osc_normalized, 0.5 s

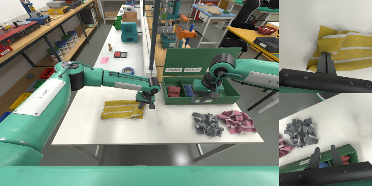R 460 -297 195, 0 0 -100, 17 99 0, 29. L 534 -8 34, 0 31 -95, 0 95 31, 2. Base. Head 0 49. Camera 134 -2 630, 66 0 -75, 0 -100 0

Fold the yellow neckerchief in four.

[0.000, 0.000, 0.000, 0.000, 0.000, 0.000, 0.48, -0.001, -0.058, -0.061, 0.181, -0.009, 0.001, 1.00, 0.000, 0.000, 0.000, 0.000, 0.000]
